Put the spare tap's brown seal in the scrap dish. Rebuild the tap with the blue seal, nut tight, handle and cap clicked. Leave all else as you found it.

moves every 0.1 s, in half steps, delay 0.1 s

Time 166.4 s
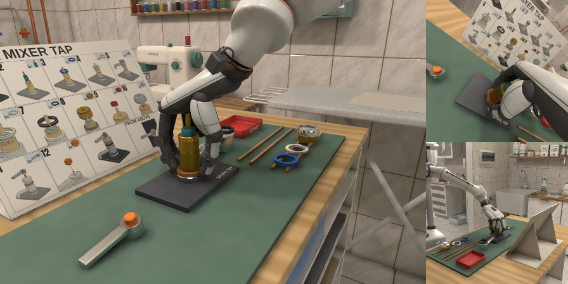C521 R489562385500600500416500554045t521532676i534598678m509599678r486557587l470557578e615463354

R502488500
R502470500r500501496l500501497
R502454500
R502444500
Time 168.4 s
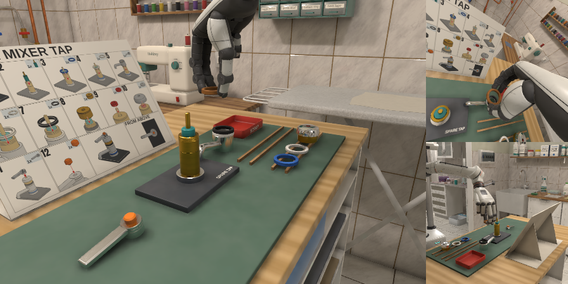C521 R502531419500600499457501590045t521532676i534598678m509599678r486561579l469559572e619463358

R541528598502552498500
R541528598504552498500
R539528598504552498500
R537530596502552498500
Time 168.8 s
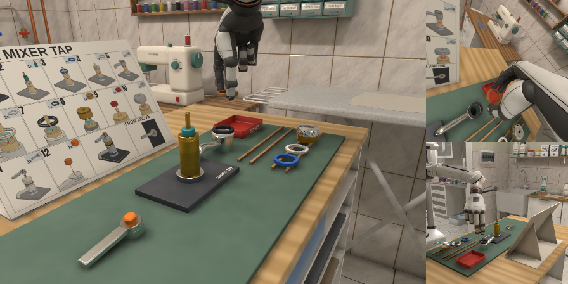C521 R510537441499600499495501600045t521532676i534598678m509599678r486561579l469559572e611467365

R536544586502546498500
R527562565502534498500
R518566539502520498500
R509554516502508498500
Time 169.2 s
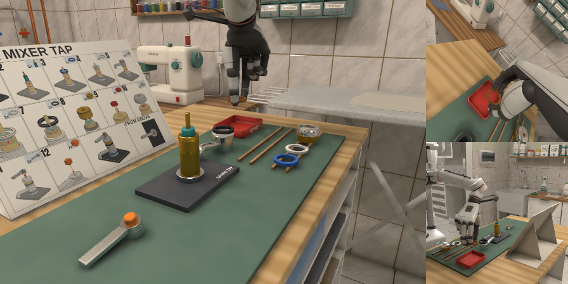C521 R517547459499600499529501596045t521532676i534598678m509599678r486561579l469559572e602474374

R504534502
hold
hold
R502498500
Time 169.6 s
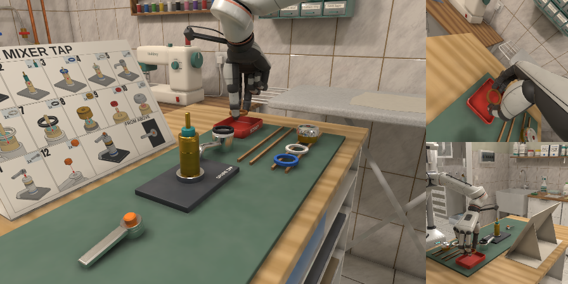C521 R518555462500600500532500595045t521532676i534598678m509599678r486561579l469559572e600476376

hold
hold
R502512500500498500500
R500526500500496500500
R502536498
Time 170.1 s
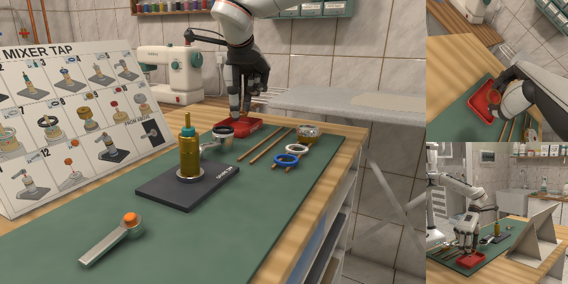C521 R518557462500600500531500595045t521532676i534598678m509599678r486561579l469559572e600476376

R502536498
R502528500
R502518500
R504508500
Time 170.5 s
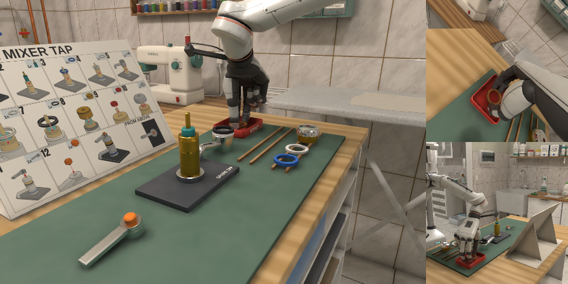C521 R518565462500600500530500595045t521532676i534598678m509599678r486561579l469559572e599477376

hold
hold
Rt501508499i499495499m500497499
Rt500503500i500498500m500499500
Rt500499500i500501500m500501500
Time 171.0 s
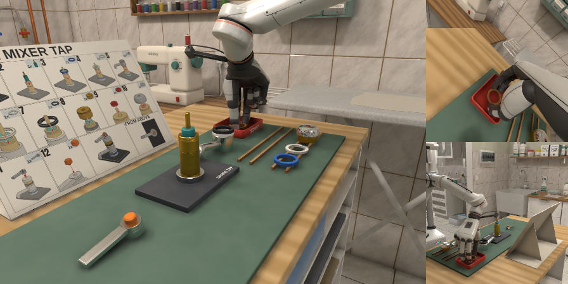C521 R518565462500600500530500595045t521532677i534598678m509599678r486561579l469559572e599477376

Rt500499500i500502500m500502500
Rt500499500i500503500m500502500
Rt500498500i500503500m500503500
Rt500497500i500504500m500503500
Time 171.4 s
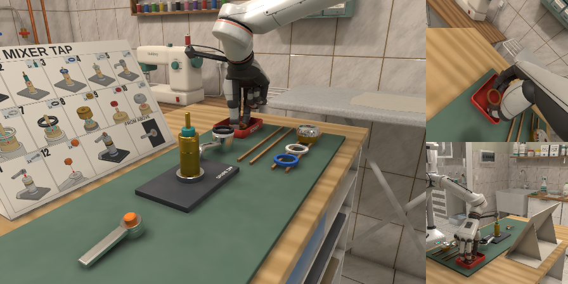C521 R518565462500600500530500595049t521530677i534600678m509601678r486561579l469559572e599477376

Rt500496500
Ri500503500
Ri500503500
Ri500502500
Rt501500500
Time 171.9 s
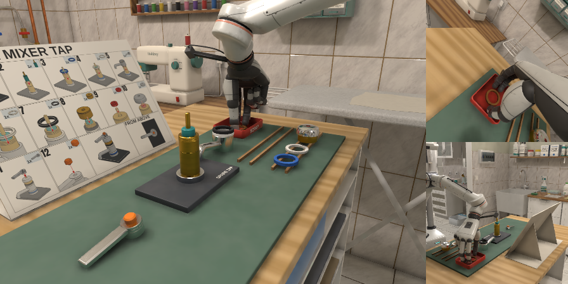C521 R518565462500600500530500595056t521526677i534604678m509603678r486561579l469559572e599477376

hold
Rr501500500l499500500
hold
R502496500
R502482500i500500501r499500500l501500500
R502464500t500502500i500501500m500501500r499499502l501500502
R502440498r499499505l502496504
R504428494500498500500i499500499r500498505l501498504
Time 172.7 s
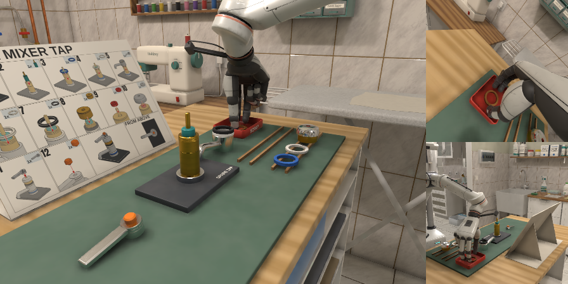C521 R518561462500600500530500595056t522527677i534605679m509603678r486561580l468559573e600476376

R509432478500486500500r500497509l501498507
R516448457500472500500r500498507
R525470433500458500500r499500505l500499503
R532490418498448500500r500500503l500500502
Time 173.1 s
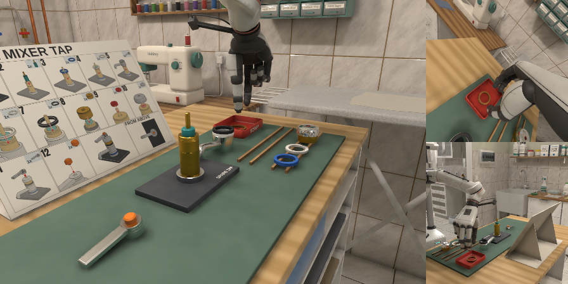C521 R520548457500600500520500598055t522528677i533605678m509604678r486557589l469556580e607470371

R537498410498442500500r500500503l500500502
R537498410498442502500l501500502
R537498408498442502500l501500502
R535498410498444502500
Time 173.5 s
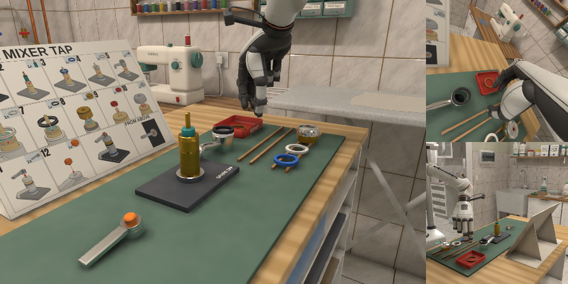C521 R526547438500600501477500597055t522528677i533605678m509604678r486558593l469556583e628460358

R535498408498442500500l501499502
R535498410498442500500
R534500412496442502500
R532508420496446502500
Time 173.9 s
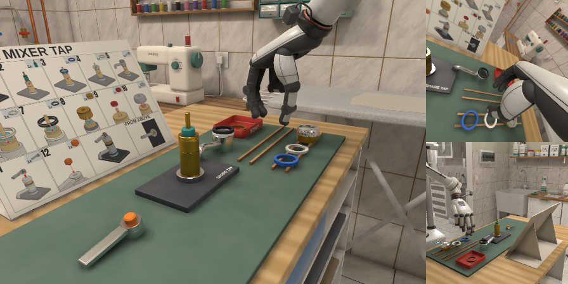C521 R534547417501600502437499578055t522528677i533605678m509604678r486558593l470555585e647457348

R523528441496462500500
R516548463496478500500
R507548482494490500500
R504536496
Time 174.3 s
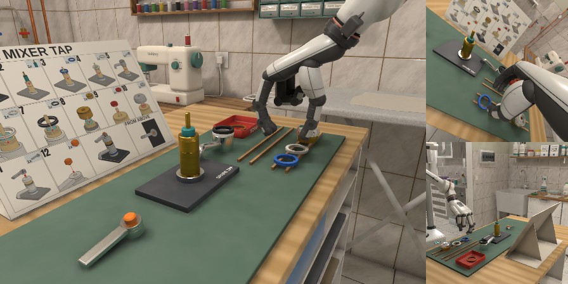C521 R539553404500600502416499555055t522528677i533605678m509604678r486558593l470555585e657458343

R502520500
hold
hold
hold
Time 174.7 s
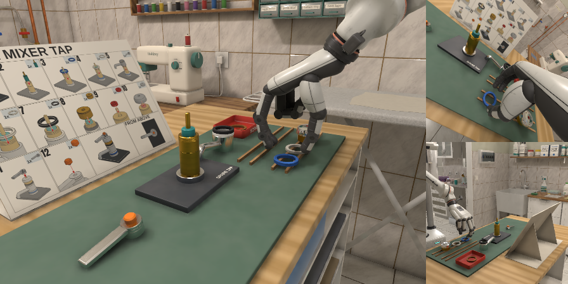C521 R539558403500600500416500554055t522528677i533605678m509604678r486558593l470555585e655458344

hold
hold
R500500502
hold
R500500500
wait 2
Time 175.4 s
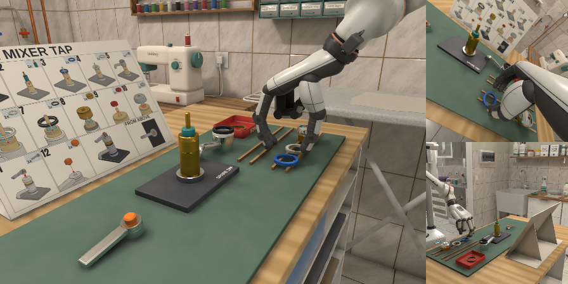C521 R539558403500600500416500554055t522528677i533605678m509604678r486558593l470555585e655458344

R502510500t500497500i500503500m500503500
R502522500
R502528500i500502500
R502526500
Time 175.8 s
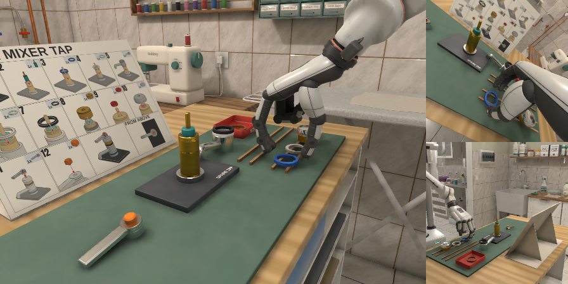C521 R539561403500600500416501554059t522526677i533607678m509607678r486558593l470555585e654458344

R502522500
R502516500
R502508500
hold
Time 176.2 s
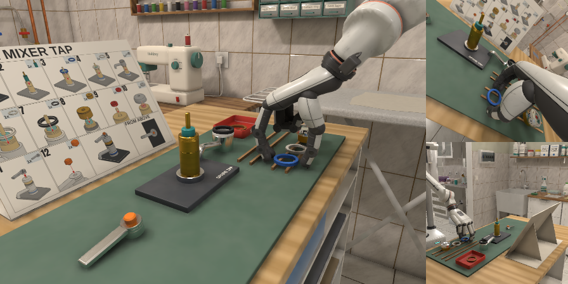C521 R539566403500600500416501554060t521526677i533607678m509607678r486558593l470555585e652458345

hold
hold
Rt500506500i500496500m500495500
hold
Ri500496500m500495500
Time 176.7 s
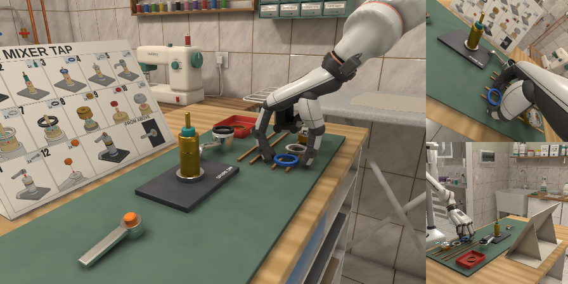C521 R539566403500600500416500554055t522528677i533605678m509605678r486558593l470555585e652458345

Rt500504500i500496500m500495500
Rt500504500i500496500m500495500
Ri500496500m500499500
Rt500499500i500496500
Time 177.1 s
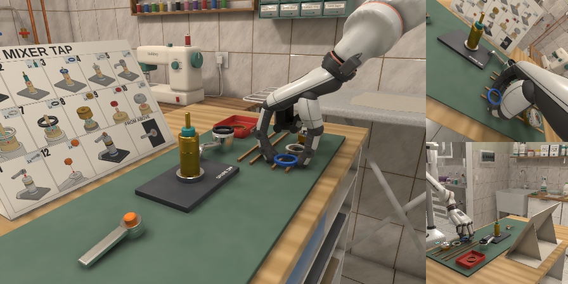C521 R539566403500600500416500554046t522532677i533600678m509600678r486558593l470555585e652458345

Rt500502499i500501500m500498499
Rt500504499i500500499m500497499r500500498l500501497
Rt500505499i500501500r500500496
Ri500499500r500500496l501500496
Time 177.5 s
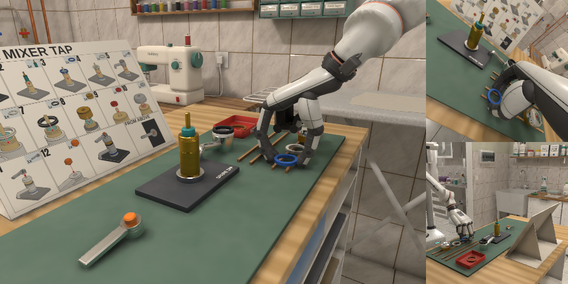C521 R539566403500600500416500554044t522534676i534600677m509599678r486558592l470556583e652458345

Rr500500496l500501496
Rt500502500r500501496
Rm500498500l500501498
hold
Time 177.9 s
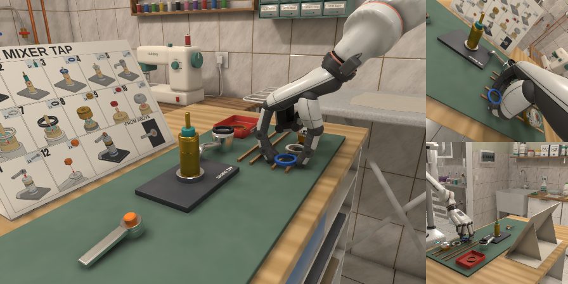C521 R539566403500600500416500554043t522535676i534600678m509599678r486558587l469557579e652458345

R500490500i500499500m500498500
R500472500t500502500m500497499
R500454500
R498442500t500503500i500499500
